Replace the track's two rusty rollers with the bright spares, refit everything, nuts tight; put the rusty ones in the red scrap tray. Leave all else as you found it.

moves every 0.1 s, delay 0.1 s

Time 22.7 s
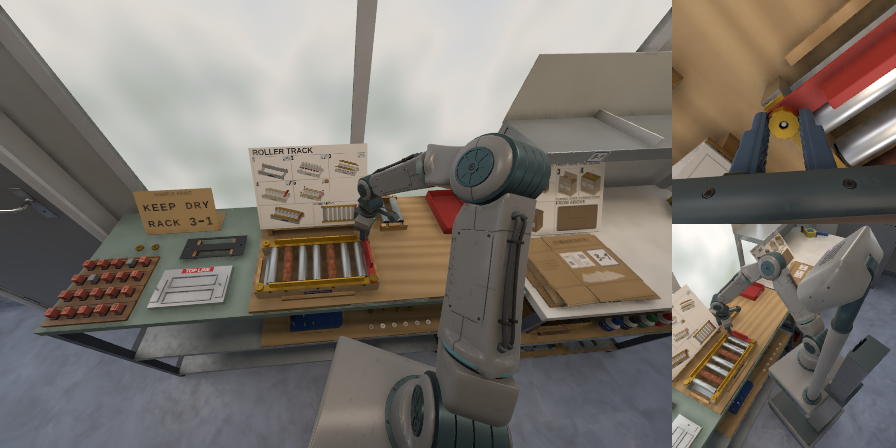C547 R526660384500600500469500405025e562548323 E518548

R502500499500439500500
R502500499500440500500
R502500499500440500500e524515505
R501500499500440500500
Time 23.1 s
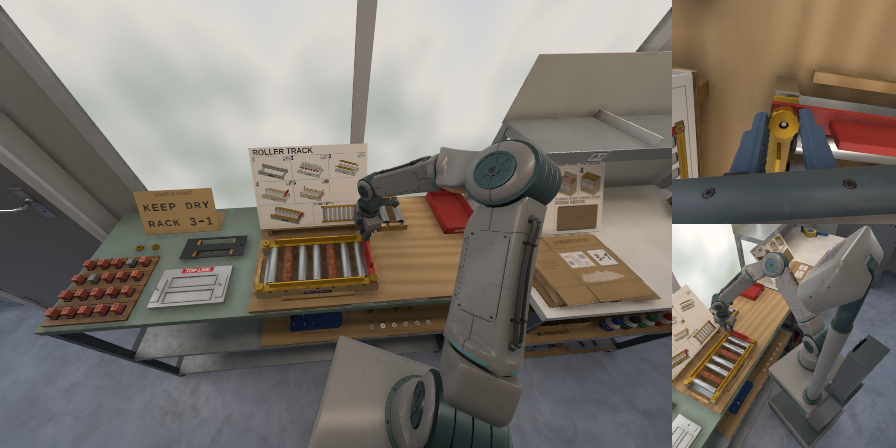C547 R526660384500600500549500413025e570553324 E518548

R501500499500441500500
R501500500500450500500
R501500500500462500500
R501500500500479500500
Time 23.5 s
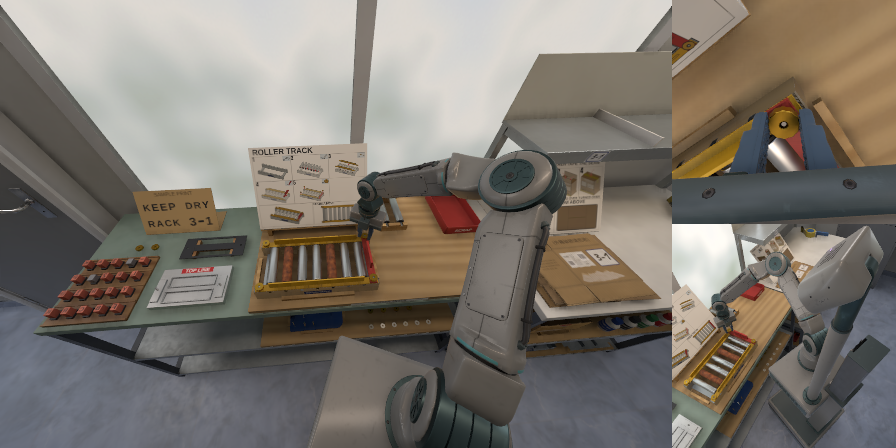C547 R526660384500600500595500470025e577558326 E518548

R500500500500492500500
hold
R500501500500500500500
hold
R500501500500501500510
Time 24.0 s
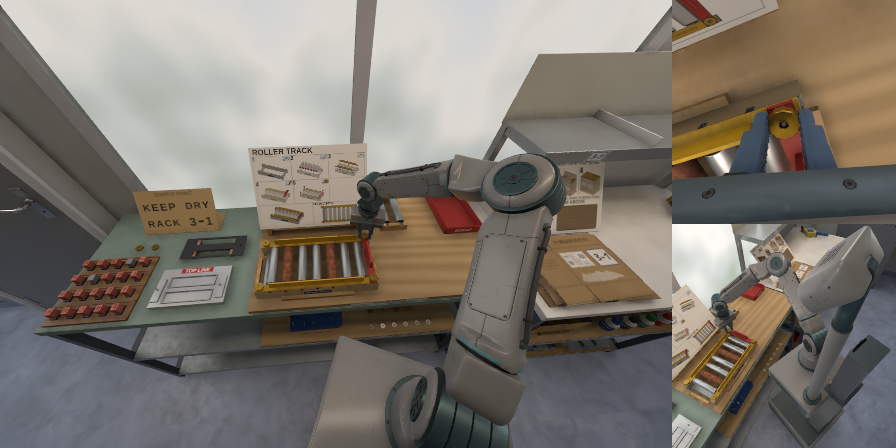C547 R526660384500600500598500482025e577558326 E518548

R500501500500502500507
R500500500500509500500
R500499499500521500500
R500499499500535500500
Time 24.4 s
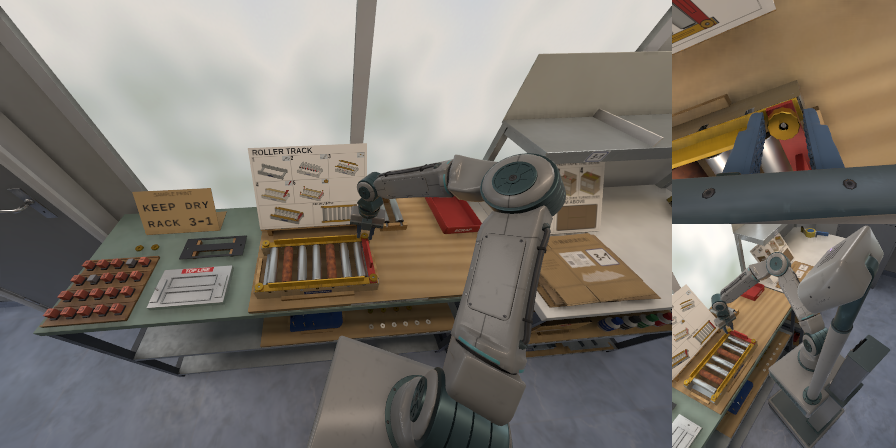C547 R526660384500600500597500478032e577558326 E518548

R500500500500548500500
R500500500500557500500
R500500500500560500500e482489497
R500499500500560500500
